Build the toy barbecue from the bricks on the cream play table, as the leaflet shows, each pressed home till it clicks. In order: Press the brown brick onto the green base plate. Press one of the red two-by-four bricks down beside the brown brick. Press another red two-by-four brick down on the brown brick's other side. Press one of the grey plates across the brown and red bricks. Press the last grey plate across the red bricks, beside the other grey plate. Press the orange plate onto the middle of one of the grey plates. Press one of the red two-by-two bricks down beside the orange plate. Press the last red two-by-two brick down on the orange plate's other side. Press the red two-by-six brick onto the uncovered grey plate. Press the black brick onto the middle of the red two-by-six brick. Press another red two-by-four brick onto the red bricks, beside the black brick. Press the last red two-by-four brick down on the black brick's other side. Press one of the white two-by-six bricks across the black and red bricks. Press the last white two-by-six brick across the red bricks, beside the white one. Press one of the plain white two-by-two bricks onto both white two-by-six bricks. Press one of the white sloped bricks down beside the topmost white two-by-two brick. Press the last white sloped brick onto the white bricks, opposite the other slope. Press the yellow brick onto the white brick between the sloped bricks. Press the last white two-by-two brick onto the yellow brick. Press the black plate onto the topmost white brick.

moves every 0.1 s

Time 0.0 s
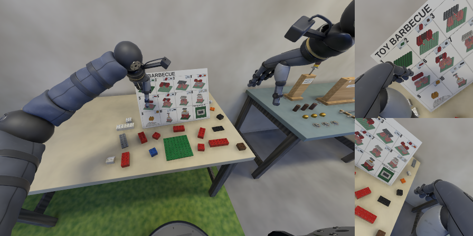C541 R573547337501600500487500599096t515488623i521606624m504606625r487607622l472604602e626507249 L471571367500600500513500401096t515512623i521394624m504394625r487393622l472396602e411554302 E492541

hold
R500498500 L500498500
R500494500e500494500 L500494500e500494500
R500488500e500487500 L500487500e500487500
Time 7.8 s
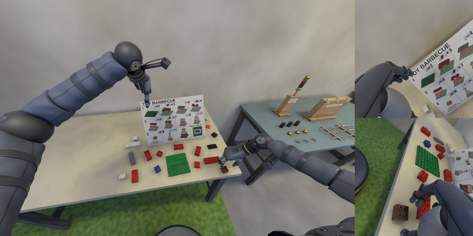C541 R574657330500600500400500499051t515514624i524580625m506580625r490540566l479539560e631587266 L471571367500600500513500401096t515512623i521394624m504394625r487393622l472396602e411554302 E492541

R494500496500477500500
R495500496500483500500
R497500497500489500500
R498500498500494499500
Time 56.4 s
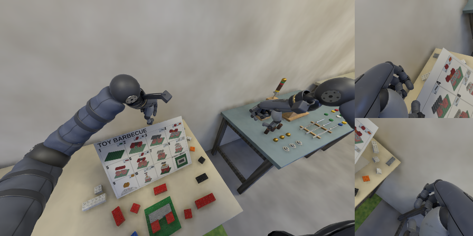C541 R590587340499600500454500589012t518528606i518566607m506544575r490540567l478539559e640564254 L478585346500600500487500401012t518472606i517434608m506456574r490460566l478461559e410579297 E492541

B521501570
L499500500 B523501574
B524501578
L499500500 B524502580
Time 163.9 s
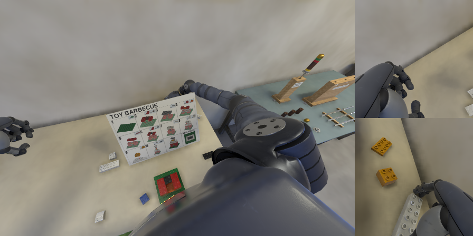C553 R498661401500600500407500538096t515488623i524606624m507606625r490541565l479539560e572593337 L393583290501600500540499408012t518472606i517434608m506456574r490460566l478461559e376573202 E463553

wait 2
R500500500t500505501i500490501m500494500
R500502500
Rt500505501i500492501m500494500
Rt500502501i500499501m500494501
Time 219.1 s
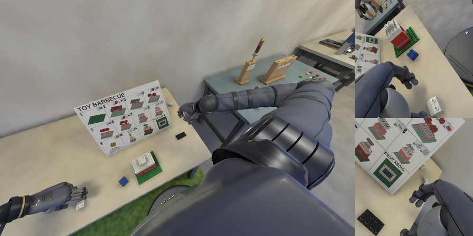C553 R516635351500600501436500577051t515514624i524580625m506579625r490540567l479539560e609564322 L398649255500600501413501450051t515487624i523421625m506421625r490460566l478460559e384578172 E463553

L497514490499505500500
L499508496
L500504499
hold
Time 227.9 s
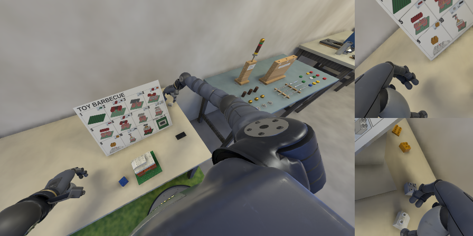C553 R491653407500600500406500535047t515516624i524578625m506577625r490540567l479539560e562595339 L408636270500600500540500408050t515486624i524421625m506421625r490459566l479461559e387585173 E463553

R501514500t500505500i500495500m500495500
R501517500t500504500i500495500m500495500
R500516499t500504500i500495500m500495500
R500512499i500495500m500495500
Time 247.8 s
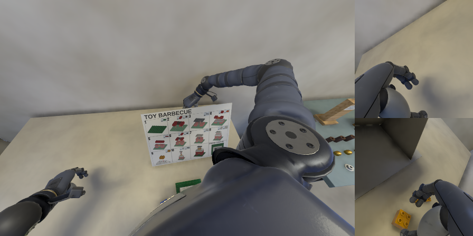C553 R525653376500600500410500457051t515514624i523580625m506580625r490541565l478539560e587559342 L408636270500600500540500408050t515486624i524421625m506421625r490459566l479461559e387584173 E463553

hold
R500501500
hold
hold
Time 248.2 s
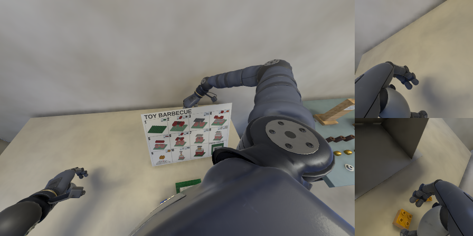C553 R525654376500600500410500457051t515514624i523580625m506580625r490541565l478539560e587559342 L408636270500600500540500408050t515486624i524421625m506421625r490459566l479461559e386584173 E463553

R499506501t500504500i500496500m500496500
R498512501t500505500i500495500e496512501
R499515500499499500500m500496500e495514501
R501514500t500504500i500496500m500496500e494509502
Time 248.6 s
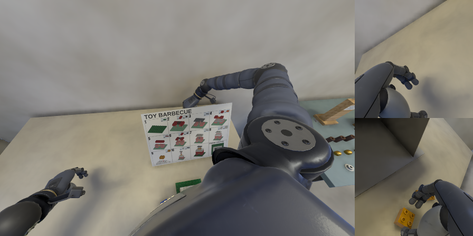C553 R525658376500600500410500456043t515518624i523575625m506576625r490541565l478539560e585563342 L408636270500600500540500408050t515486624i524421625m506421625r490459566l479461559e386584173 E463553

R500509500t500504500i500496500m500496500
R500506500i500496500m500496500
Rt499504500i500496500m500496500
Rt499504500i500496500m500496500
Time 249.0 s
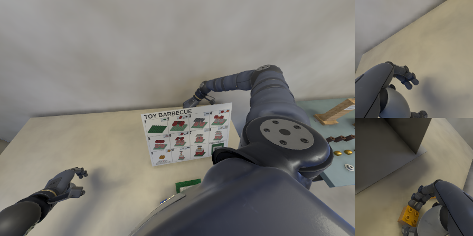C553 R525661377500600499410500456034t515522624i523571625m506571625r490541565l478539560e584564343 L408636270500600500540500408050t515486624i524421625m506421625r490459566l479461559e386584173 E463553

Rt500504500i500496500m500496500
Rt500504500i500496500m500496500
R500498500t500501500i501500500m501500500
R500487500t501512498i500496499m500496499r500500499l501500499
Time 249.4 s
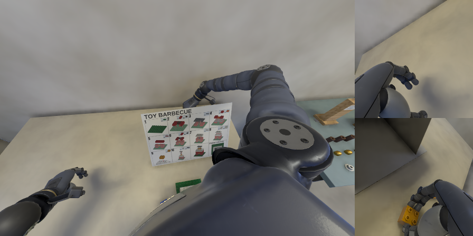C553 R525660377500600500410500456029t515524625i524568625m506568625r490541565l478539560e584564343 L408636270500600500540500408050t515486624i524421625m506421625r490459566l479461559e386584173 E463553

R500473500t502523493i499490497m500491496r500500497l501500497
R499455500500501500500t503529489i498486495m499486494
R499442501t503527490r500500497l501500497e520476490
R499436500500501500500t503528490i498484496m499485495r500500497l501500497e520478489
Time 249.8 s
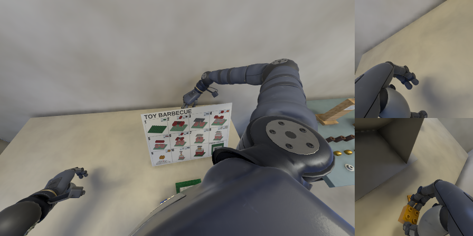C553 R525642377500600500410500457026t515527624i524567625m506568625r490541562l479539557e591557339 L408636270500600500540500408050t515486624i524421625m506421625r490459566l479461559e386584173 E463553

R497436499500502500500e519482489
R495437497499503500500r500500497l500500498e515487488
R493437494499503500500e511488490
R489438490499504500500i498485495r500501497l500500498
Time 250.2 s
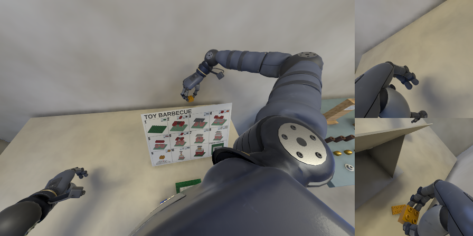C553 R523614375500600500408500460026t515526624i524567626m506567625r490540559l479539554e598550334 L408636270500600500540500408050t515486624i524421625m506421625r490459566l479461559e386584173 E463553

R485440486500506500500
R478446479500508499500
R472452474499509500500r499501499l500501499
R469464471499509500500
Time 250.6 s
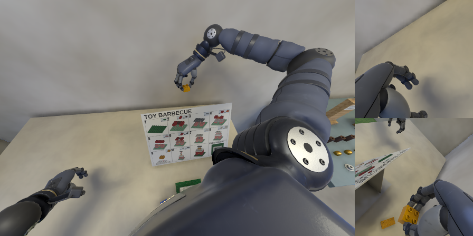C553 R513590367500600500404500471026t515526624i524567625m506567625r490541557l479540552e600547333 L408636270500600500540500408050t515486624i524421625m506421625r490459566l479461559e386584173 E463553

R469477470499509500500
R474488475499507500500r500501499l500501499
R482494483500505500500e495492503
R489497490500503501500
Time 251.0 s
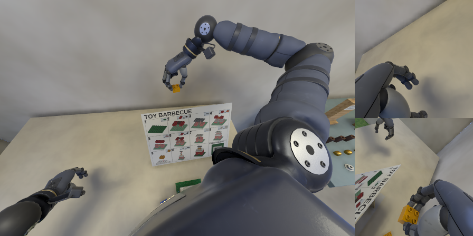C553 R502583356501600500402501482026t515526624i524567625m506567625r490542556l478541551e598544335 L408636270500600500540500408050t515486624i524421625m506421625r490459566l479461559e387584173 E463553

R495499494500502501500
R498500498
R500500500
R500500500
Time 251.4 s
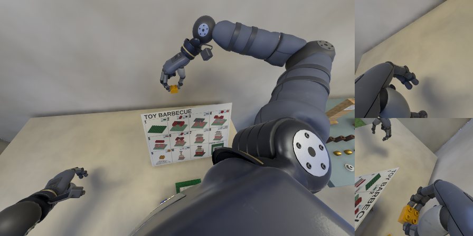C553 R501583355500600500401500483026t515526624i524567625m506567625r490543556l478541551e597543335 L408636270500600500540500408050t515486624i524421625m506421625r490459566l479461559e386584173 E463553

hold
B499500499
B493500491
B482500477
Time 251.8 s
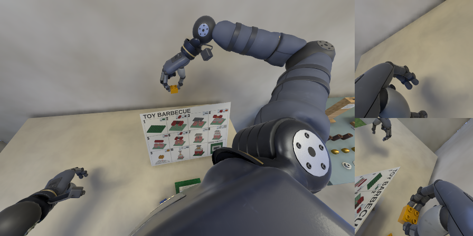C553 R501583355500600500401500483026t515526624i524567625m506567625r490543556l478541551e597543335 L409636270500600499540499408050t515486624i524421625m506421625r490459566l479461559e387584172 E463553

R503499498 B469501461
L504497498 B458502447
R505498497 B450503438
R503499498 L502499499 B445503433
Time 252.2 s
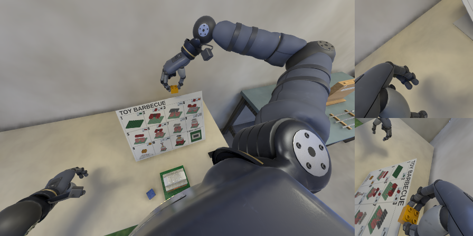C553 R501583355500600500401500483026t515526624i524567625m506567625r490543556l478541551e592543339 L408636270500600499540500408050t515486624i524421625m506421625r490459566l479461559e385585172 E463553

B443504432
B445503433
B450503441
B458502450
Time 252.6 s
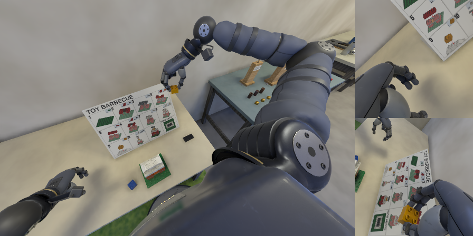C553 R501583355500600500401500483026t515526624i524567625m506567625r490543556l478541551e593544338 L408636271500600500540500408050t515486624i524421625m506421625r490459566l479461559e385585173 E463553

B469502462
R496501502 L497501501 B481501478
hold
R495501502 L497502501
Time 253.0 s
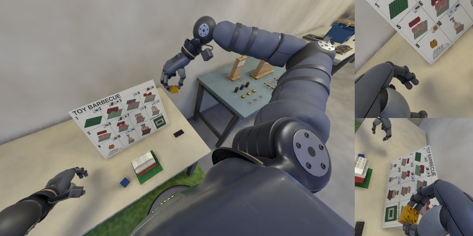C553 R501583355500600500401500483026t515526624i524567625m506567625r490543556l478541551e597544335 L408636271500600500540500408050t515486624i524421625m506421625r490459566l479461559e386585174 E463553

hold
hold
hold
R502499499
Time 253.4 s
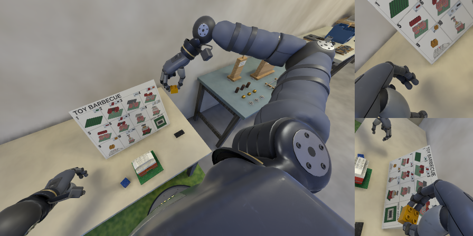C553 R501583355500600500401500483026t515526624i524567625m506567625r490543556l478541551e597543335 L408636270500600500540500408050t515486624i524421625m506421625r490459566l479461559e386585173 E463553

hold
hold
hold
hold
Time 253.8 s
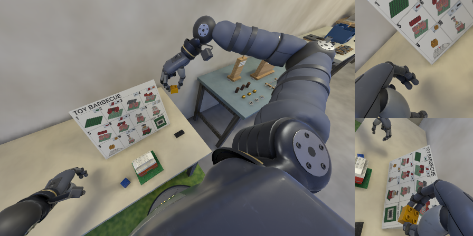C553 R501583355500600500401500483026t515526624i524567625m506567625r490543556l478541551e598543335 L408636270500600500540500408050t515486624i524421625m506421625r490459566l479461559e387584173 E463553

R496499491500499500500
R489501481500497500500
R480511468500495500500
R474522458500493500500
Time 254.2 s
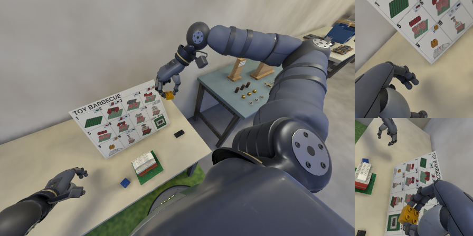C553 R494586345500600500402500478026t515526624i524567625m506567625r490543556l478541551e595543336 L408636270500600500540500408050t515486624i524421625m506421625r490459566l479461559e386584173 E463553

R473528454500491500500
R474530455500490500500e475496515
R474532456500489501500e470496517
R474533456500489501500e464499518
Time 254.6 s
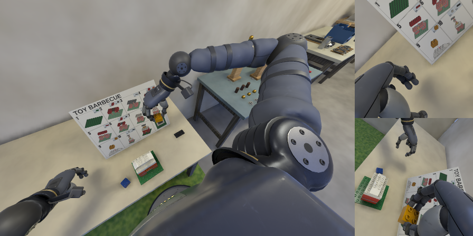C553 R483600325500600501407500463026t515526624i524567625m506567625r490543556l478541551e584542343 L408636270500600500540500408050t515486624i524421625m506421625r490459566l479461559e387585173 E463553

R474534456499489500500
R475535457499490500500
R475536458500491501500
R477536460500491501500
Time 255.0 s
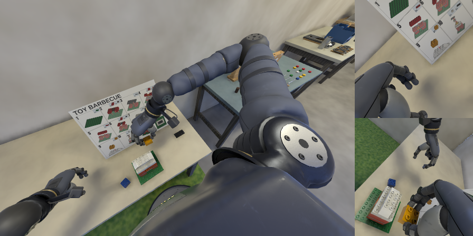C553 R472615306501600500414501449026t515526624i524567625m506567625r490543556l478541551e564544351 L408636270500600500540500408050t515486624i524421625m506421625r490459566l479461559e387585173 E463553

R480533465500493501500e453515507
R484530472500495501500e462515504
R488523481500497501500
R493517489
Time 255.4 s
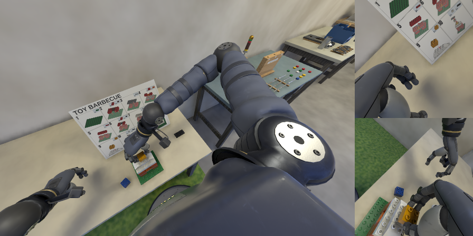C553 R465627295500600500418500443026t515526624i524567625m506567625r490543556l478541551e546551353 L408636270500600500540500408050t515486624i524421625m506421625r490459566l479461559e387584173 E463553

R497511495500499500500
R499506499
hold
R500501500
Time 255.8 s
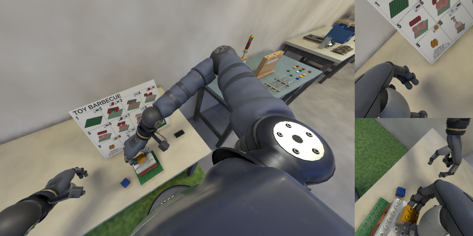C553 R464629294500600500418500443026t515526624i524567625m506567625r490543556l478541551e544553353 L408636270500600500540500408050t515486624i524421625m506421625r490459566l479461559e387584173 E463553

hold
hold
R501502501500502501500
R501505502500503501500
R500506501
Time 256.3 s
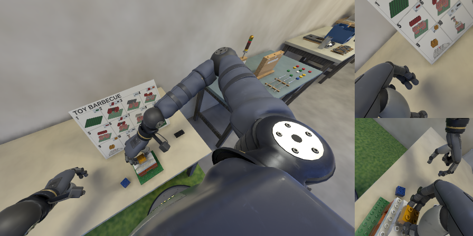C553 R465630295499600500417499444026t515526624i524567625m506567625r490543556l478541551e545555353 L408636270500600500540500408050t515486624i524421625m506421625r490459566l479461559e387584173 E463553

R500506501500501500500
R500505500
R500504500
R500505500
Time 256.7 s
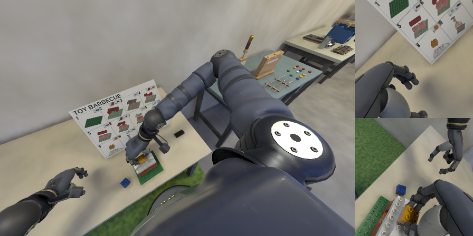C553 R465633295499600500416499445026t515526624i524567625m506567625r490543556l478541551e545557353 L408636270500600500540500408050t515486624i524421625m506421625r490459566l479461559e387584173 E463553

R501506500
R501507500
R501508501
R501508501
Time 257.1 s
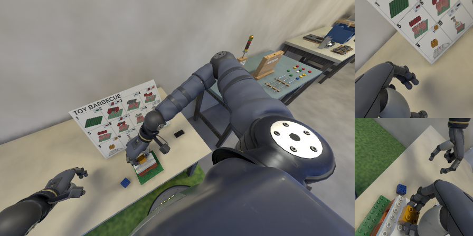C553 R464634295499600500416499445025t515526624i524566625m506567625r490543556l478541551e545558353 L408636270500600500540500408050t515486624i524421625m506421625r490459566l479461559e386585173 E463553

R501508501
hold
hold
R501504501t502522494i498489497m500489496
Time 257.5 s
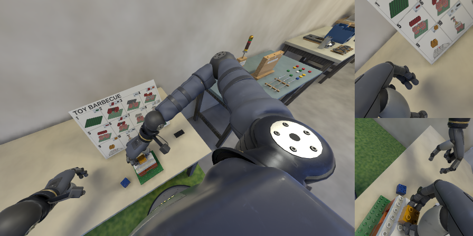C553 R464634295499600500416499445025t515526624i524566625m506567625r490543556l478541551e545558353 L408636270500600500540500408050t515486624i524421625m506421625r490459566l479461559e386585173 E463553

R500500501t500508498i499496499m500496499
R500500500500500499500t500499500i500501500m500501500
Rt500498500i500502500m500502500
R500500500t500497500i500503500m500503500
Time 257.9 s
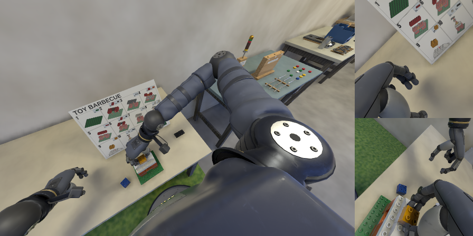C553 R464634295500600500416500445030t515524624i523568625m506568625r490543556l478541551e545557353 L408636270500600500540500408050t515486624i524421625m506421625r490459566l479461559e387584173 E463553

R500497500t500496500i500504500m500504500
R500488500t500489500i500511500m500511500r500500503l500500503
R501477502t500491500i500509500m500509500r500499504l500499503
R507466512500501500500t500495500r500498507l501498506e517472500 Le500500499
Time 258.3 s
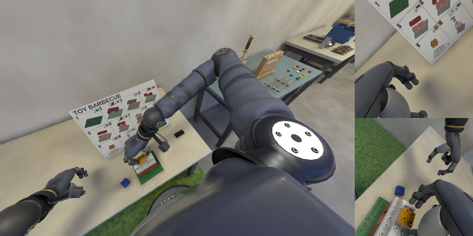C553 R465628295500600500416500445048t515515624i523578625m506578625r490542558l478541553e546554353 L408636270500600500540500408050t515486624i524421625m506421625r490459566l479461559e387584173 E463553

R515462524500503500500r500499504
R523473537500505500500r500500504l500500503
R528489547500506499500r500500502l500500502
R530500552500506499500r500500502
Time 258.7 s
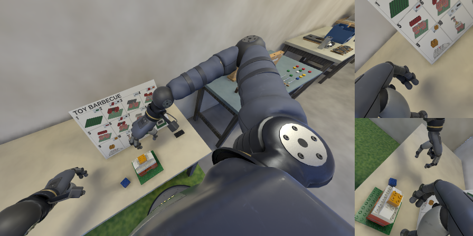C553 R474617310500600500413500451050t515514624i523579625m506579625r490541564l478540558e565546351 L408636270500600500540500408050t515486624i524421625m506421625r490459566l479461559e386585173 E463553

R530505553500507500500r500500502
R530508552500508500500l501500501e543506484
R530510551500509499500r500499501e534504485
R530511551500509499500
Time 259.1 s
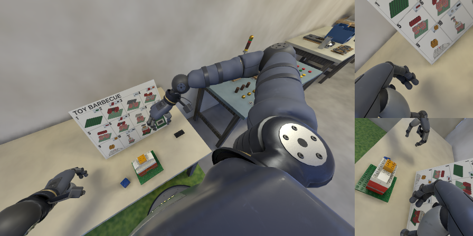C553 R487620333500600500408500462050t515514624i523579625m506579625r490541566l479539559e584549344 L408636270500600500540500408050t515486624i524421625m506421625r490459566l479461559e386585173 E463553

R529513551501509500500
R529515551501509500500
R529515550500509499500
R529516550500509499500
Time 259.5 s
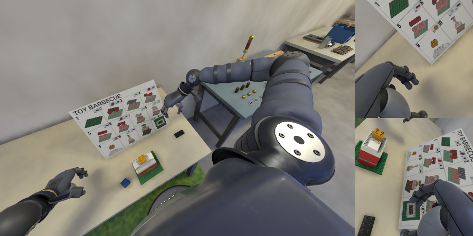C553 R500627355500600500403500475050t515514624i523579625m506579625r490540566l479539560e593552339 L408636270500600500540500408050t515486624i524421625m506421625r490459566l479461559e386585173 E463553

R529517550501509500500e504503498
R529518549501508500500e499504500
R529519549501508500500e496505503
R529521548500507500500
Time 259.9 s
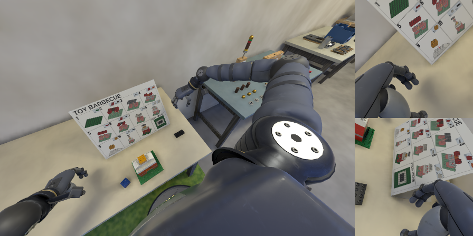C553 R513634377500600500401500487050t515514624i523579625m506579625r490540566l479539560e593554338 L408636270500600500540500408050t515486624i524421625m506421625r490459566l479461559e386585173 E463553

R527521547500506500500
R523521541501505499500
R519519534501504499500
R514516524501503500500
